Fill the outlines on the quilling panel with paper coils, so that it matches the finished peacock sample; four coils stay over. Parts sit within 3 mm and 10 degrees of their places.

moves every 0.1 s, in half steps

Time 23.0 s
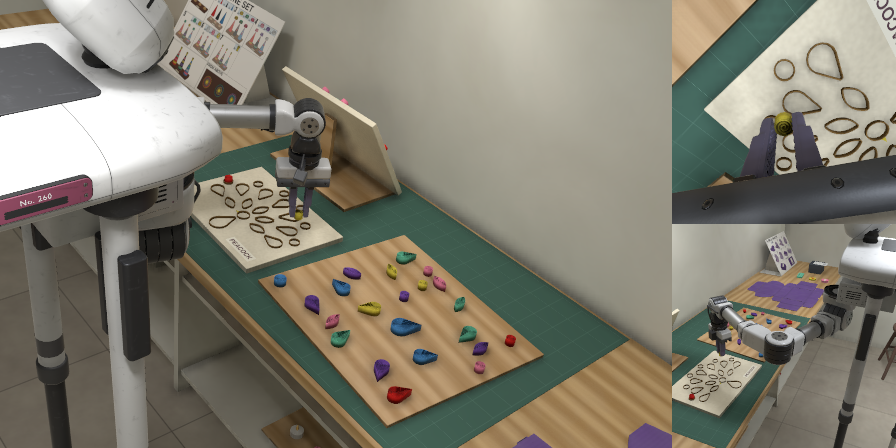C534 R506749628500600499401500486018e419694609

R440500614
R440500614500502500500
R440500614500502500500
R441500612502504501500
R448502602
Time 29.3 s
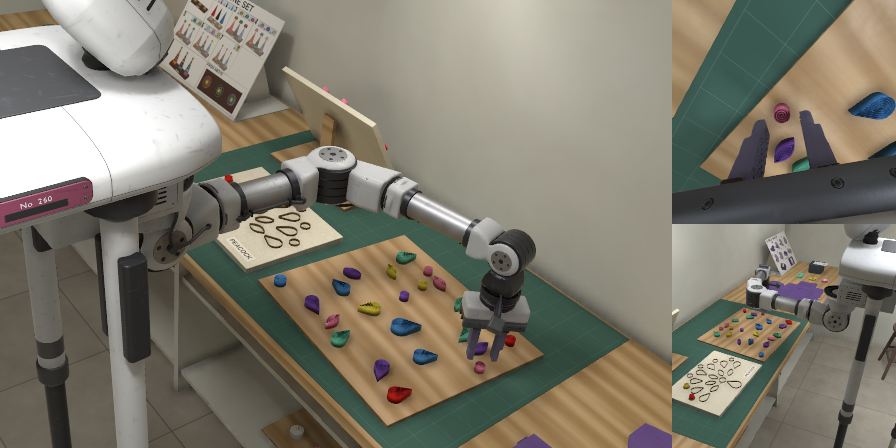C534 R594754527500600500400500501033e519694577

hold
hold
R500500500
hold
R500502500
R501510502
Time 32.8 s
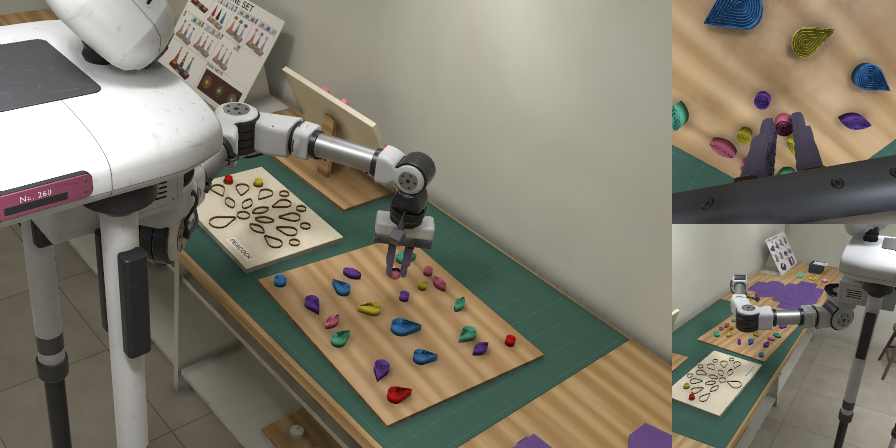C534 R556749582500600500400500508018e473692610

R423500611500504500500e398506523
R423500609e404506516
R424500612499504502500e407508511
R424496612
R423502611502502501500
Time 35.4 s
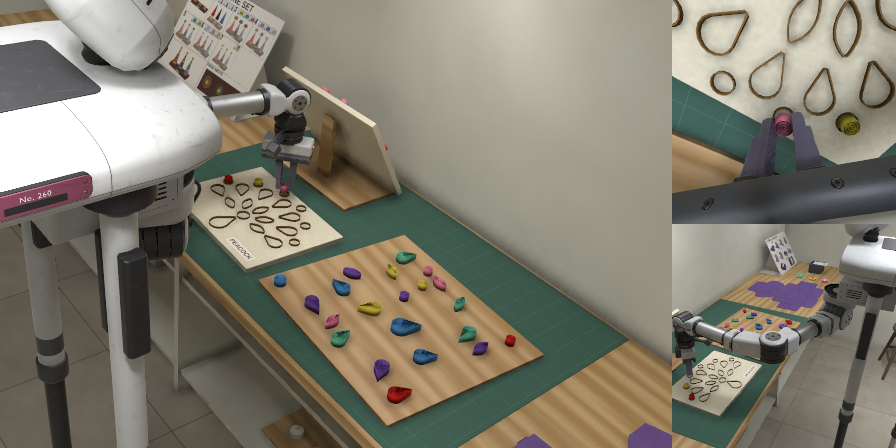C534 R499756662500600500401500516018e425697611

R500514500
R500512500
R500508500
hold
hold
R500502500500502500510
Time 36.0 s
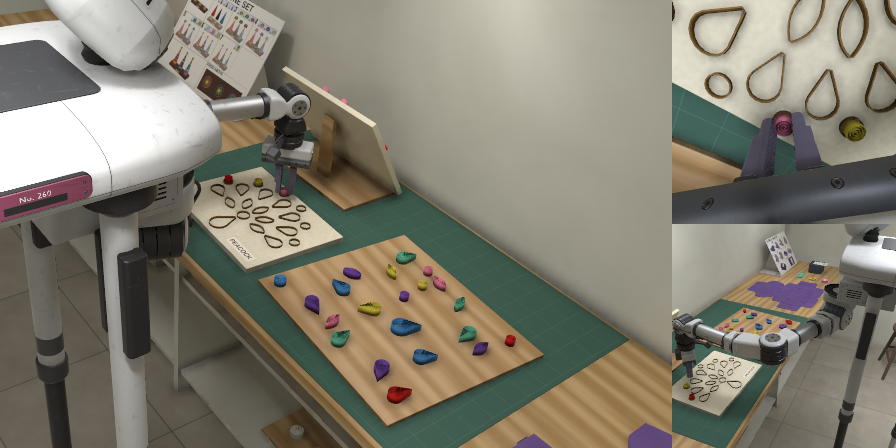C534 R499758662500600500401500516018e425698611

R500502500500502500507
hold
hold
hold
hold
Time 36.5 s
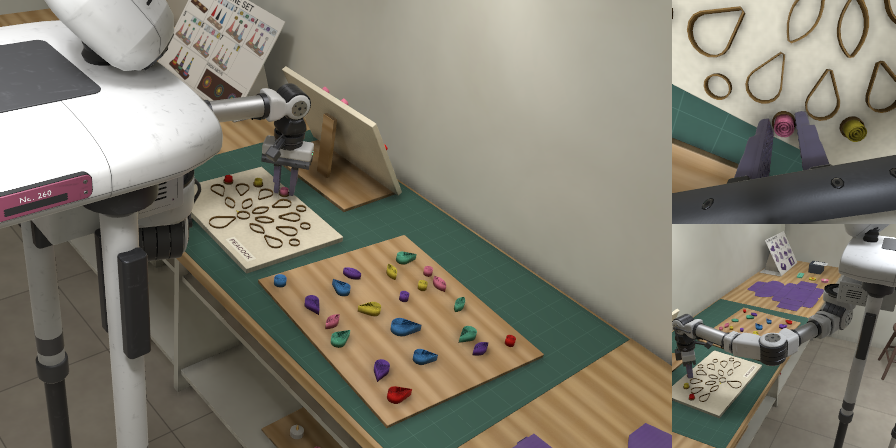C534 R499759662500600500401500516025e425698611

R501494498
R502484499
R509474492500500500508
R521468483
R538468469
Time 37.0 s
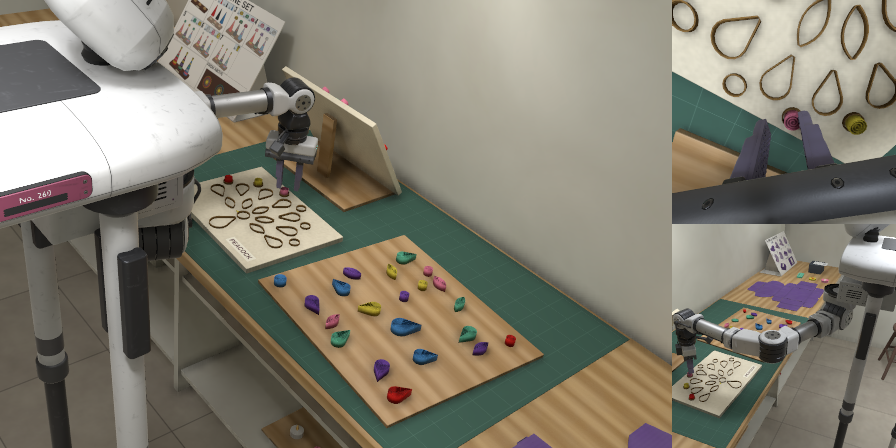C534 R502753660500600500401500516033e425696611

R556472456500502500500
R571478441500504500500
R585486429
R590494424500504500500
R592498424500504500500
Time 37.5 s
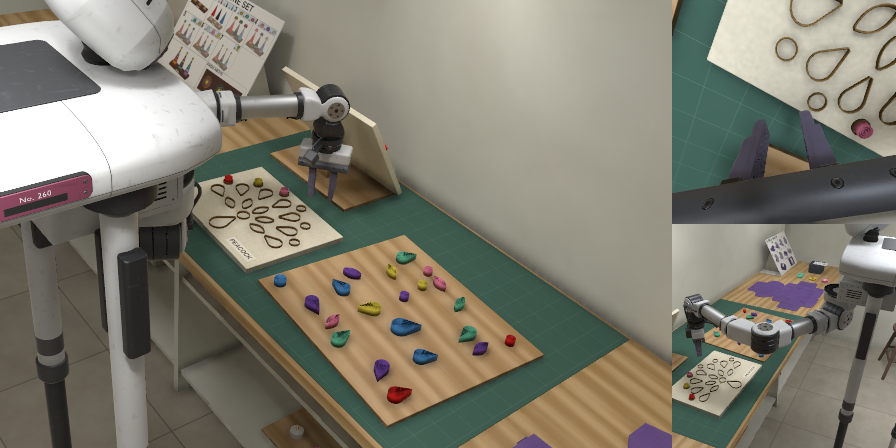C534 R522749644500600500402500519033e435693613

R592500424498504499500
R593500423498504499500
R593500423e577508501
R593500423500504500500
R592500424500504500500
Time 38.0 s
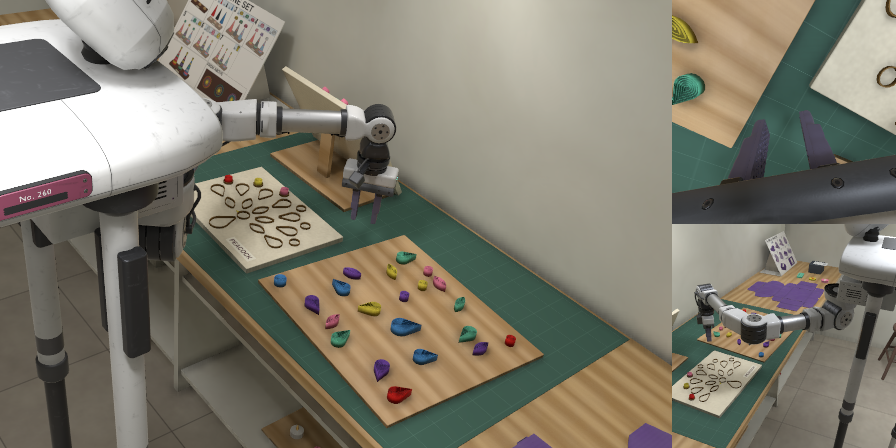C534 R546749624500600500403500522033e454693613

R595500423500504500500
R595500423
R593504423501504498500
R587508429501504498500
R576512437500504500500
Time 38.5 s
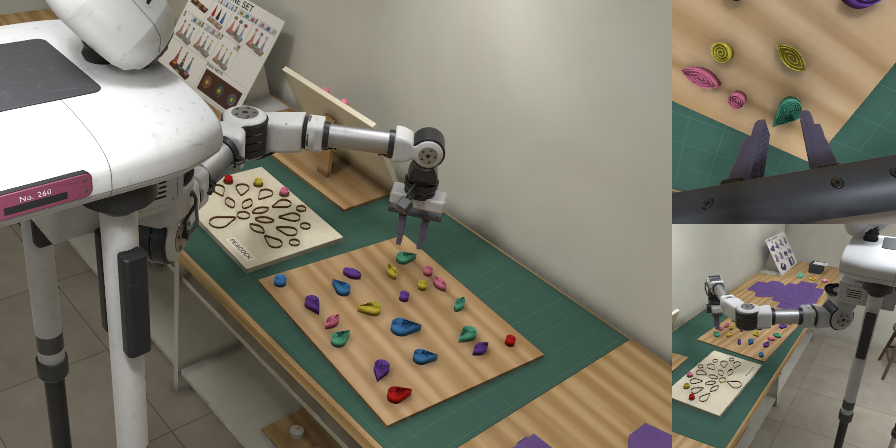C534 R569750605500600500403500525033e477693608

R560514449
R544516463500502500500
R529516477501502498500
R518516487
R508512494
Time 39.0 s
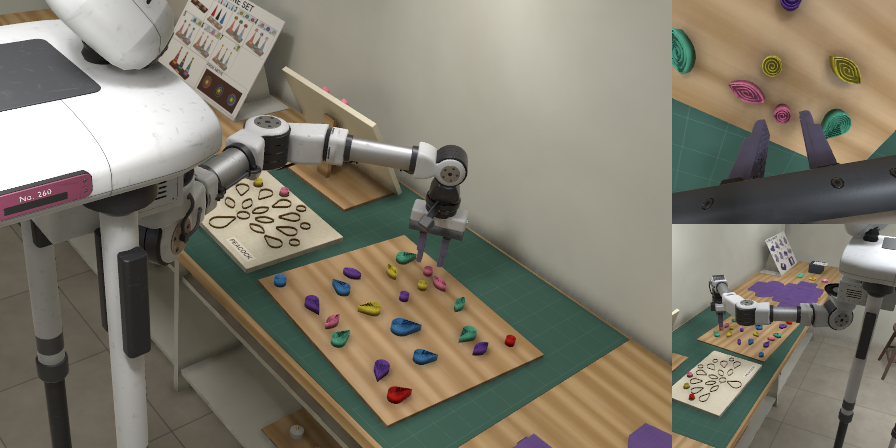C534 R578754598500600500404500527033e488695603

hold
hold
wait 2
R500508500
R500518500500502500500
R500522500
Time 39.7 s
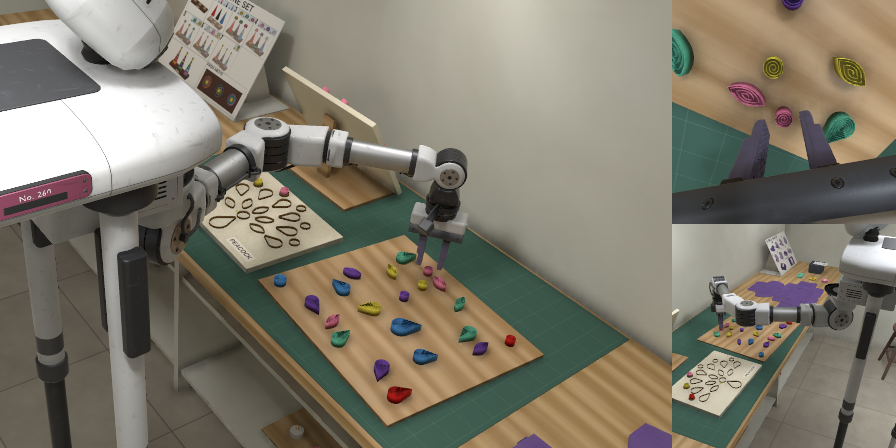C534 R578756598500600500404500527033e488696603

R502520501
R500514500
R500510500500500500482
R500506500
R500504500
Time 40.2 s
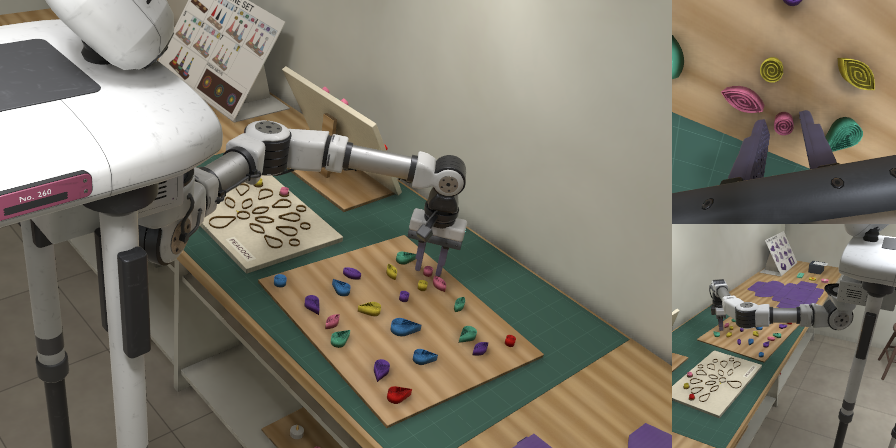C534 R578760598500600500404500528033e488697603

R500502500
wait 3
R500500500500500500496
hold
hold
R500488500
R499476502
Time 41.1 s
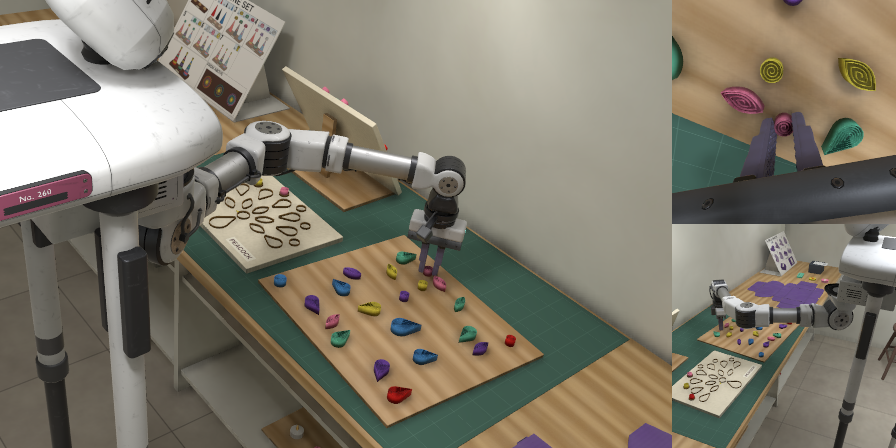C534 R578759598500600500404500528018e488697603

R492466506
R480464513
R461466528500502500500
R444470542500504500500e443494525
R426480556498504499500
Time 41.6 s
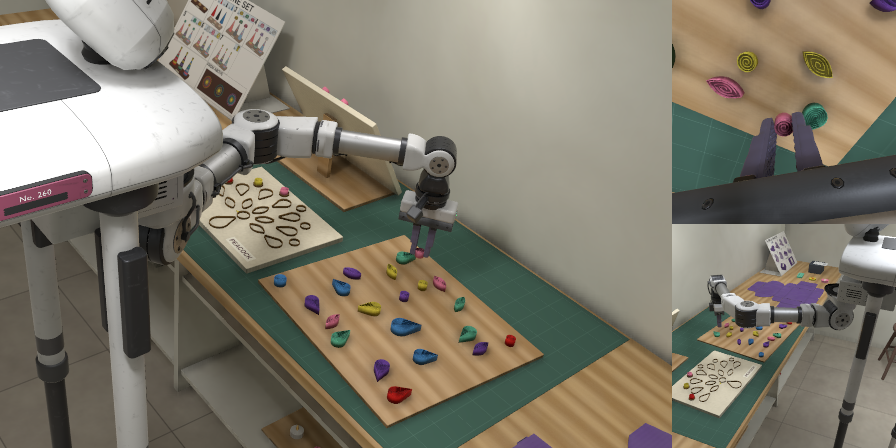C534 R571751603500600500404500529018e481693607

R413488565498506501500
R405494571499506502500
R403498570500506500500
R403500570500506500500
R405500571
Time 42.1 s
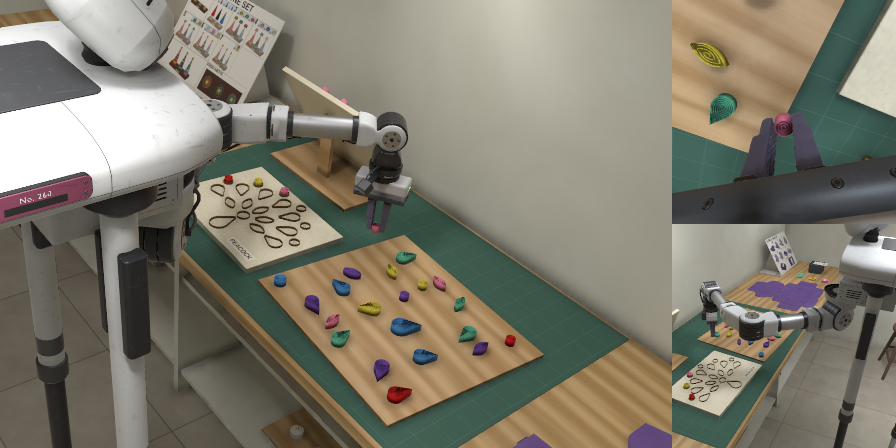C534 R547749620501600500406501534018e457693613

R405500569501504502500
R405500569501506502500
R405500571500506500500
R407502569500506500500
R416504561
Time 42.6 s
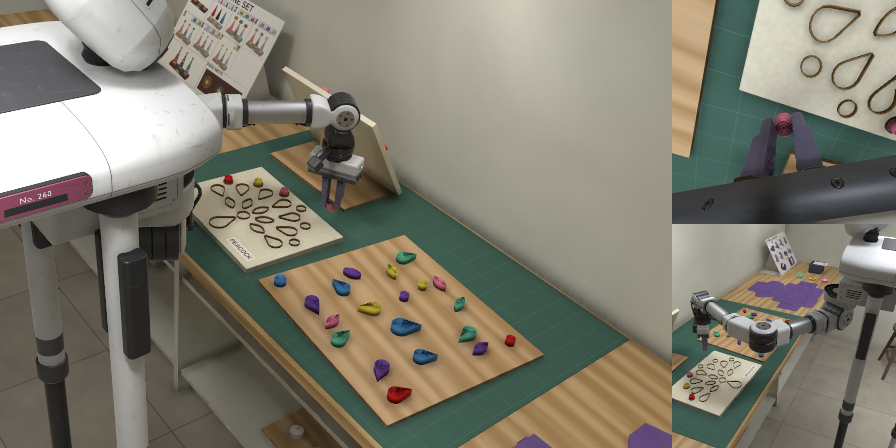C534 R523749638501600500408501538018e436693613

R429504552499504502500
R445508540499504502500
R461512528
R477516516500502500500
R487516511
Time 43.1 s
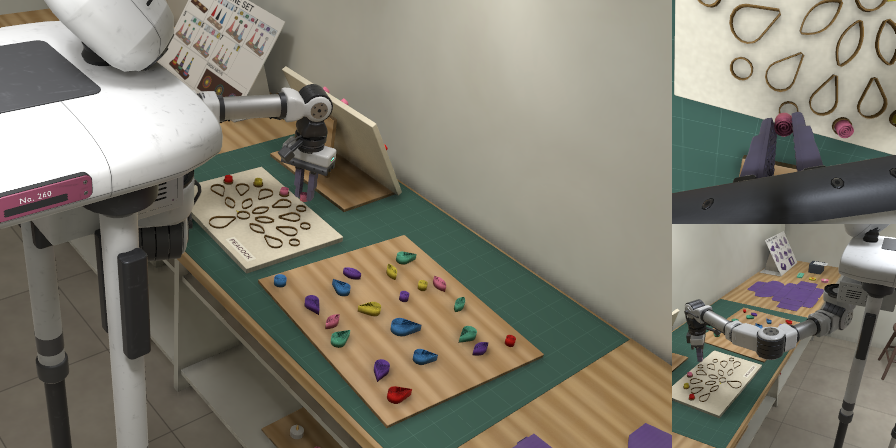C534 R510752647500600499409500541018e427694611

R495514505e498514499
R499512502
hold
hold
hold
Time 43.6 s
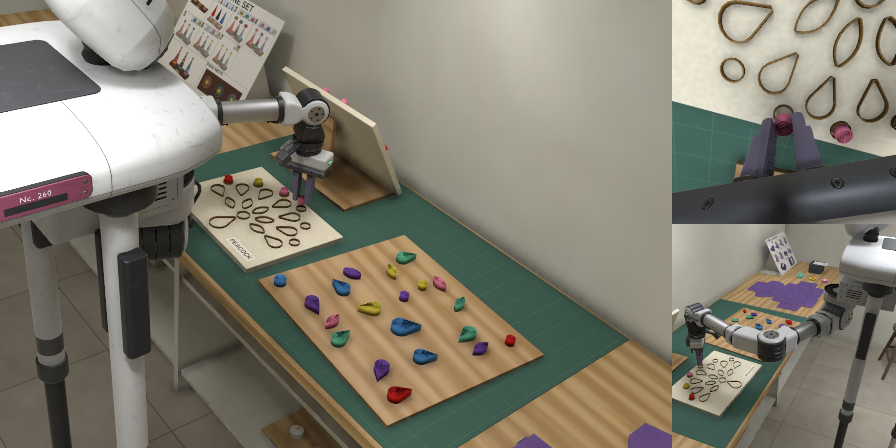C534 R509754648500600499409500541018e427696611

R502506501
R502512501
R500516500
R500516500
R500516500
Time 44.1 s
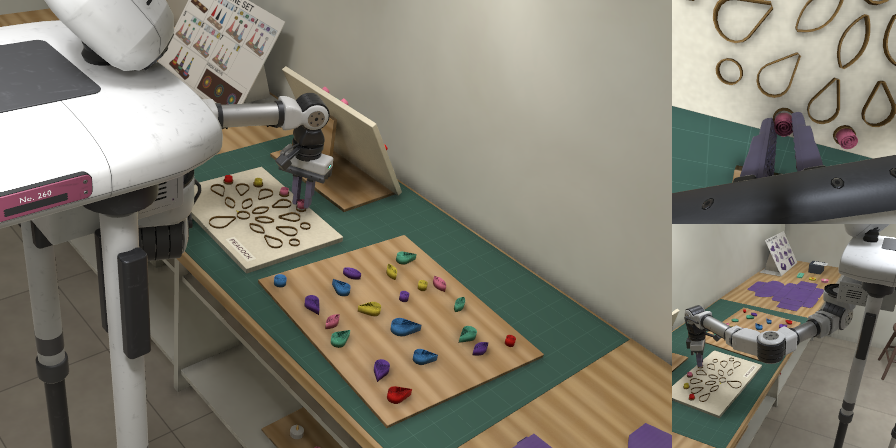C534 R509757648500600499409500541018e427697611

R500512500
R500508500
hold
hold
R500500500500500500510
R500500500500500500507
